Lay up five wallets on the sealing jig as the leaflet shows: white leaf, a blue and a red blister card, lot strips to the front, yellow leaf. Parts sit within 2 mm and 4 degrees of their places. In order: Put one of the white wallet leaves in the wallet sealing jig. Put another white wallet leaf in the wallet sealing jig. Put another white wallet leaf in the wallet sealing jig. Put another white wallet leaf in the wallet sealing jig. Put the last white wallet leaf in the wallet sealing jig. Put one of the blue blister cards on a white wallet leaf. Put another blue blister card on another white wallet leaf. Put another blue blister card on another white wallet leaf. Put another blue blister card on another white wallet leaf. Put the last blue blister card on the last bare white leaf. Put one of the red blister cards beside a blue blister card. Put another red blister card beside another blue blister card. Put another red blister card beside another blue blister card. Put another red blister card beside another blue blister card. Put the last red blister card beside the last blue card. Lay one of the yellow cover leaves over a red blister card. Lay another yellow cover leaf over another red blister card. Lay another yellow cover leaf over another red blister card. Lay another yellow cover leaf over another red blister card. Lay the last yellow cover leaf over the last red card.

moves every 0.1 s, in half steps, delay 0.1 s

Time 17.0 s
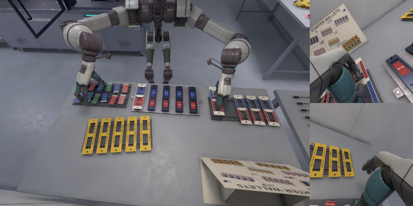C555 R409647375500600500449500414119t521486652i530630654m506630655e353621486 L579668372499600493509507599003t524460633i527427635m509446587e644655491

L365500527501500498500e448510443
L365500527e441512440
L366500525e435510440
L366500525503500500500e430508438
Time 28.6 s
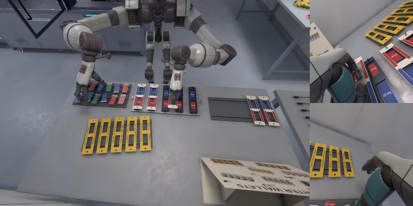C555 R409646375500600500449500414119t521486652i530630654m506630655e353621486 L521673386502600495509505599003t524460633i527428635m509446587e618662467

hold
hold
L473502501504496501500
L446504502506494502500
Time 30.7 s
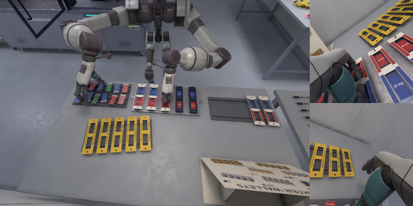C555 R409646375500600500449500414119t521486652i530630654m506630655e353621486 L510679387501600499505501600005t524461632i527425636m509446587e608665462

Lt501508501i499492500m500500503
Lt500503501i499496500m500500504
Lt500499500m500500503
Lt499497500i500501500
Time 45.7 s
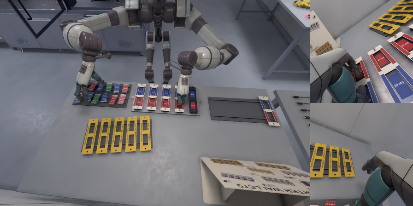C555 R409646375500600500449500414119t521486652i530630654m506630655e353621486 L531680385500600499506501600013t524465633i526418636m509446593e624664472

hold
L504476498
L515452497e507472495
L553440490e528464510
L594450485e551466533
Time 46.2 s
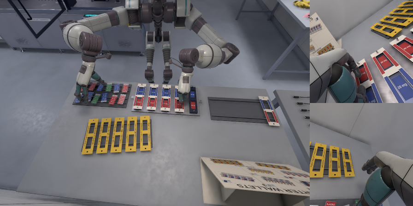C555 R409647375500600500449500414119t521486652i530630654m506630655e353621486 L533674384500600499506501600013t524465633i526418636m509446593e624662472

L626470478499500502500e565478553
L637488477e569486564
L642502478499500502500e565488566
L640500477497500500500
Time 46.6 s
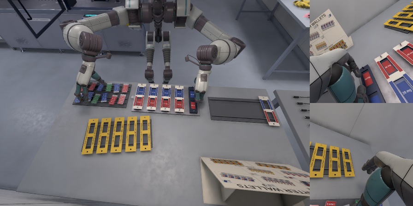C555 R409646375500600500449500414119t521486652i530630654m506630655e353621486 L558668380500600499507501600013t524465633i526418636m509446593e635657481

L640500477497502500500
L640500477
L640500477497502500500e543484555
L640502477e537482549
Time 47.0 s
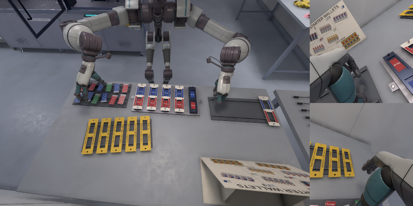C555 R409646375500600500449500414119t521486652i530630654m506630655e353621486 L585668376499600498508503600013t524465633i526418636m509446593e646655493

L642500478496500502500
L639500479
L639500479497500500500
L640500477
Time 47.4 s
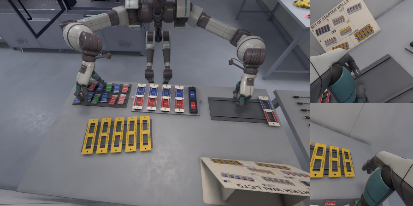C555 R409646375500600500449500414119t521486652i530630654m506630655e353621486 L613668371498600496508504600013t524465633i526418636m509446593e652652501

L640500477496502499500e511486512
L639502479e506488505
L639500479e500488494
L630504479e493490484
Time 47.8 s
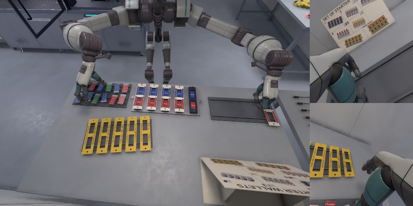C555 R409646375500600500449500414119t521486652i530630654m506630655e353621486 L641669366498600494510506599013t524465633i526418636m509446593e654650504

L606512483
L576520488498500499500
L539514494
L513506498
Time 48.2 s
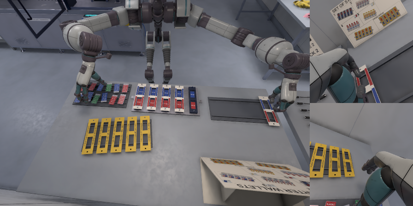C555 R409646375500600500449500414119t521486652i530630654m506630655e353621486 L661671363497600494510506599013t524465633i526418636m509446593e652649500

L498500499
hold
hold
L500526500
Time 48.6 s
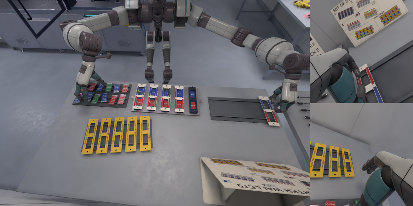C555 R409646375500600500449500414119t521486652i530630654m506630655e353621486 L661671363498600493510507599013t524465633i526418636m509446593e652649500

L500550497
L500562497
L498552499
L500530500
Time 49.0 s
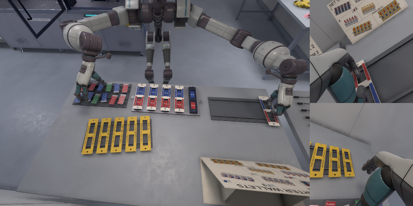C555 R409646375500600500449500414119t521486652i530630654m506630655e353621486 L662680363498600494510507599013t524465633i526418636m509446593e652652501

L500512503
hold
L500500500t500499500i500502500
Lt500496500i500505500
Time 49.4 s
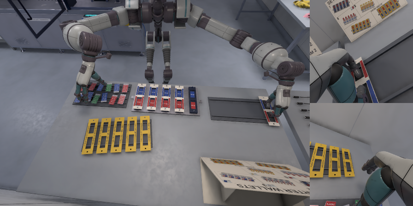C555 R409646375500600500449500414119t521486652i530630654m506630655e353621486 L662683363498600493510507599013t524465633i526418636m509446593e652653502

Li501505500
Lt500497500i501505500
Lt500498500i501505500
Lt500498500
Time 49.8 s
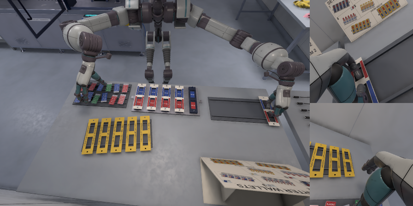C555 R409646375500600500449500414119t521486652i530630654m506630655e353621486 L662683363498600493510507599006t524461633i527424636m509446593e652653501

Lt500497500
Lt500501500
Lt500500499i500502499m500500499
Lm500500497
Lt500498499i500503499m500500496
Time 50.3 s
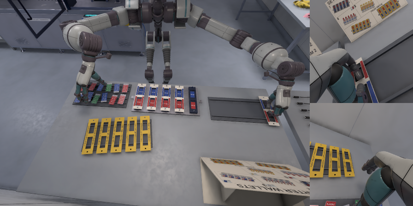C555 R409646375500600500449500414119t521486652i530630654m506630655e353621486 L662683363498600493510507599004t524461633i527427636m509446593e652653501

hold
Lm500500498
Lm500500498
hold
hold
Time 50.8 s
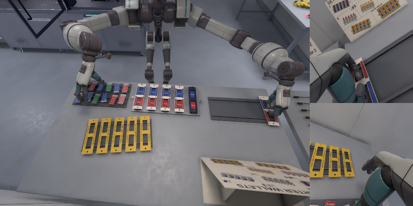C555 R409646375500600500449500414119t521486652i530630654m506630655e353621486 L662683363498600493510507599003t524460633i527428636m509446588e652653501

L500478500
L494454500
L468428507e506476502
L434426513e511474509
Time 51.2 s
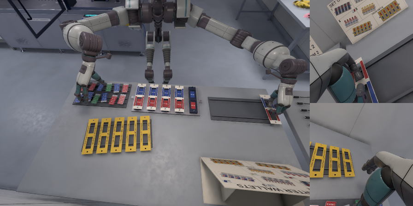C555 R409646375500600500449500414119t521486652i530630654m506630655e353621486 L661677363498600493510507599003t524460633i527428636m509446587e652652501

L398446518501500498500
L374476525
L360496526503498500500
L359500527
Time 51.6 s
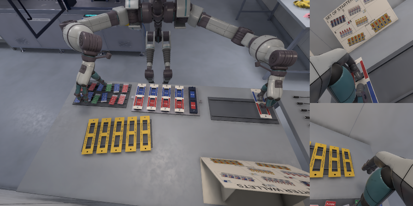C555 R409646375500600500449500414119t521486652i530630654m506630655e353621486 L640668367499600494510506599003t524460633i527428636m509446587e654649504

L357500526503500500500e495506496
L359502527503500500500e492504488
L359500527e487506478
L359502527504500501500e481514470
